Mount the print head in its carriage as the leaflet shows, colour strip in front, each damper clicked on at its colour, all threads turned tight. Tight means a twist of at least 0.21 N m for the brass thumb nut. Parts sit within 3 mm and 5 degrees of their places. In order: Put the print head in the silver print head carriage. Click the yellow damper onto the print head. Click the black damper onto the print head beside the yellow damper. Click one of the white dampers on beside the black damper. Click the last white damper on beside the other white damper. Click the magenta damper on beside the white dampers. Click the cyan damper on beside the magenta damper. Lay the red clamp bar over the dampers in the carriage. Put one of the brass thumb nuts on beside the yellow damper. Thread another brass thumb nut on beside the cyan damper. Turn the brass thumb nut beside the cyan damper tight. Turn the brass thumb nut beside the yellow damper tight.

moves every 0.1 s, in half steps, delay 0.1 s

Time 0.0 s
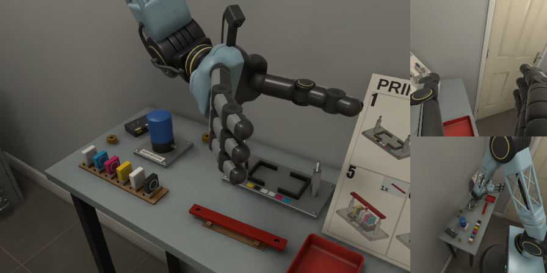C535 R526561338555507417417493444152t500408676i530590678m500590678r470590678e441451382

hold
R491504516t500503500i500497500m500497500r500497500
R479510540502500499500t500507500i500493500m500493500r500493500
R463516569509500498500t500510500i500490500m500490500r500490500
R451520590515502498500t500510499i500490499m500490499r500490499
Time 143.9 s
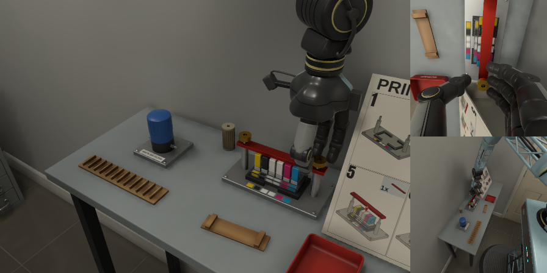C535 R549609384499600501558500582031t500473675i530524678m500527679r470526678e493440368

R442498563r500499500
R433500517
R452500462r500501501
R509498434500500500500t500501500i500501500
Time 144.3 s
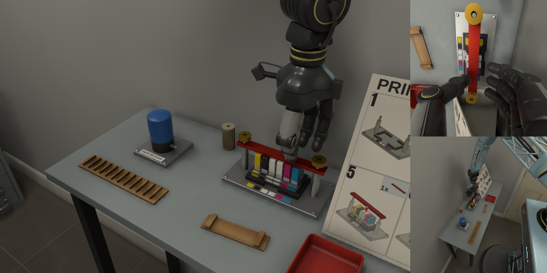C535 R539609389500600500558500581030t500472676i530524678m500525678r470525678e490435372

R559500441e520520458
R574502480r500493498e516532486
R548502530r500489497
R492498560r500497499
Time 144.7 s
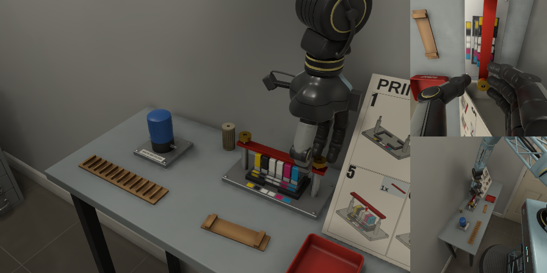C535 R550609386499600500558500582031t500471676i530525678m500525678r470525678e493440369

R442500563
R433500519
R452500462
R509498434
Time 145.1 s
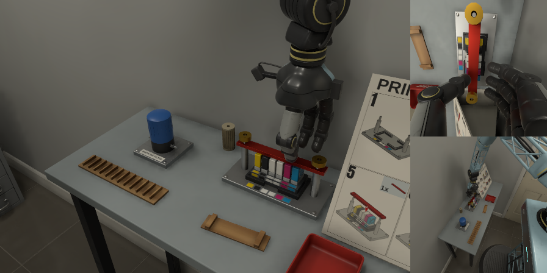C535 R539609389500600500558500581029t500472676i530525678m500525678r470524678e490435373

R560500440
R574502479
R550502528r500490498
R492498560r500497499
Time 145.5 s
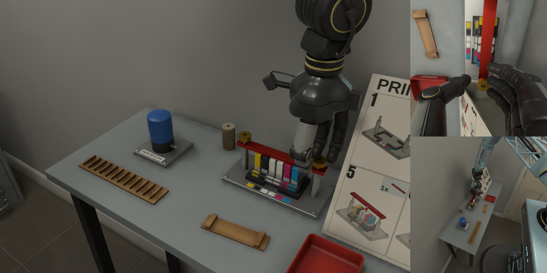C535 R549609385499600500558500582030t500473676i530525678m500526678r470526678e493440369

R440500562
R433500519r500501500
R454500463
R509498434
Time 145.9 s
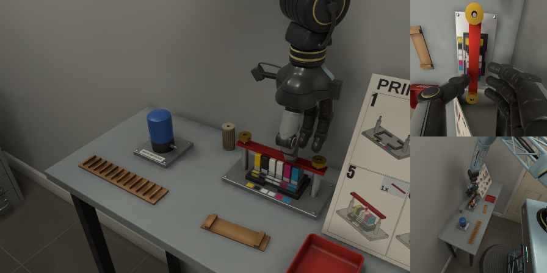C535 R539609391500600500558500581029t500472676i530525678m500525678r470525677e490435373

R557500441
R574502480r500493499
R550502530r500489498
R494498561r500496499
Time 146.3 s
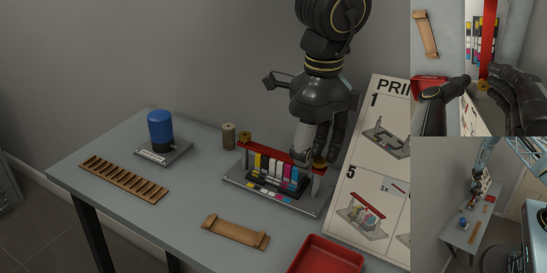C535 R549609385499600500558500582030t500473676i530525678m500526678r470526678e493440368

R440500562r500499500
R431500517r500501500
R452500462
R511498435
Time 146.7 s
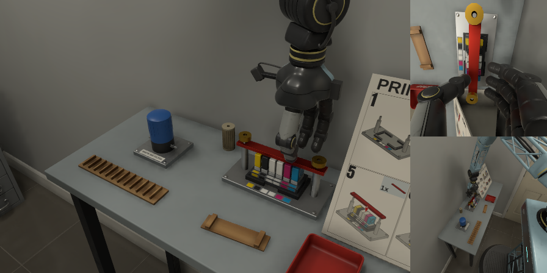C535 R539609391500600500558500581029t500472676i530525678m500525678r470524678e490435373

R559500441
R574502480r500494499
R550502528r500490498
R494498559r500496499
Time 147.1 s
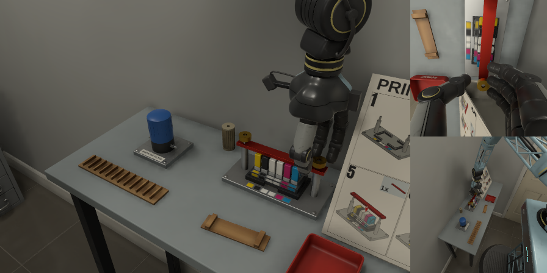C535 R549609385499600500558500582030t500473676i530525678m500526678r470527678e493440368

R442500563r500499500
R431500519
R452500462
R509498434
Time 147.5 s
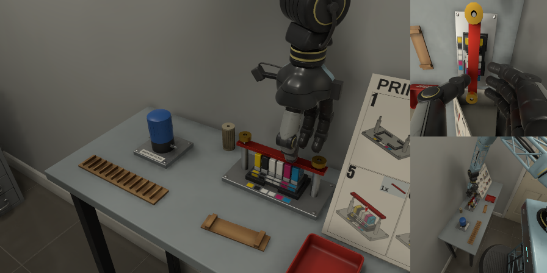C535 R539609391500600500558500581029t500472676i530525678m500525678r470525678e490435373

R559500441
R574502480
R550502528r500490498
R493498558r500497499
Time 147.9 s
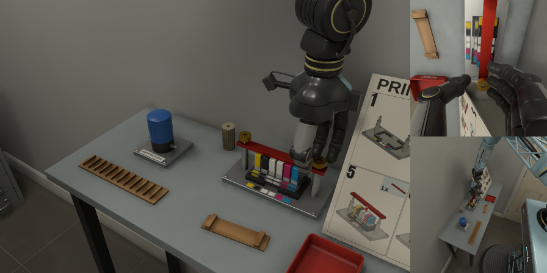C535 R549609385499600500558500582030t500473676i530525678m500526678r470526678e493440368

R442498563r500499500
R433500519
R452500462
R509500434
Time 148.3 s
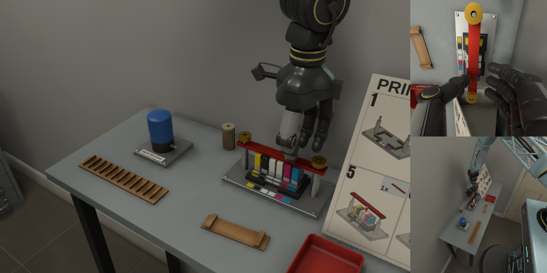C535 R539609389500600500558500581029t500472676i530525678m500525678r470525678e490436373

R558500439
R563502465
R539502500r500490497
R518498511r500496499
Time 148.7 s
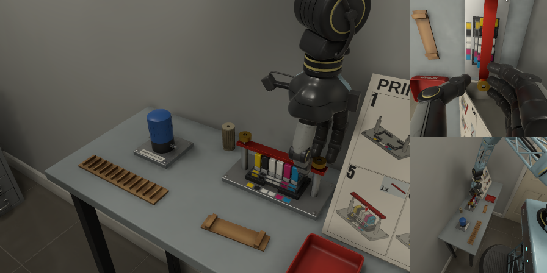C535 R548609383499600500558500582032t500473676i530525678m500528679r470526678e494439366

Rr500499500
hold
Rr500501500
R501500502
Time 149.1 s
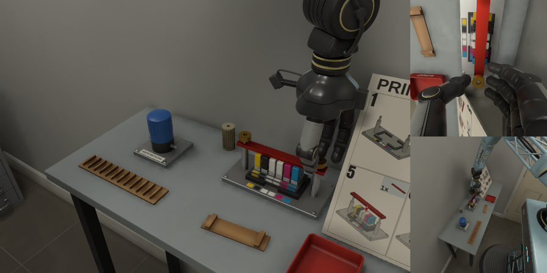C535 R549609384500600500558500581029t500473676i530525678m500525678r470524678e494439367

R509500513
R511500528
R477500546
R439500556
